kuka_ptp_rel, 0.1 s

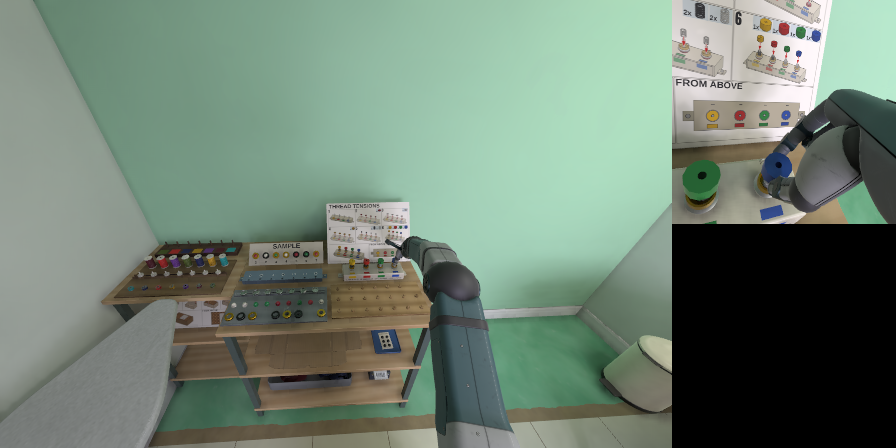R joints 4 58 63 17 33, 835 -26 91, 19 32 -93, 86 -50 1, 8, tips 6 31 123, 17 64 125, 6 44 63. Torso joints 610. Camera 30 180 764, 85 7 -52, 8 -100 0

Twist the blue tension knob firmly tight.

PTP_REL {A1 0.03, A2 -0.84, A3 3.65, A4 -5.55, A5 5.67}
GRIP(0.0)
SET_thumb({thumb_x 1.6, thumb_y 0.6, thumb_z 0.6})
